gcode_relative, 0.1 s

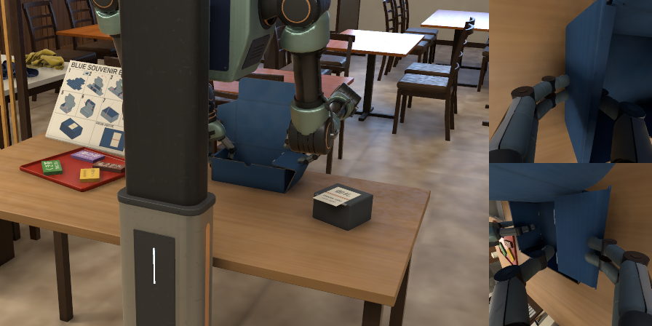R 480 -114 110, 8 60 -79, 5 -80 -60, 44, tips 0 -32 146, 12 30 146, -12 28 145. L 484 129 28, 8 -30 -95, -3 -95 30, 17, tips 0 26 144, 12 -8 144, -12 -8 144. Base. Camera -1280 -653 715, 88 35 -33, 38 -92 3

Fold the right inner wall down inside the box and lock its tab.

T1 G91 G1 X-0.3 Y2.1 Z-6.7 A-1.7 B0.1 C-0.1 S53.5
T1 M100 (middle) 0.0 -1.4 0.4
T2 G91 G1 X0.0 Y0.0 Z0.0 A0.0 B0.0 C0.0 S2.0
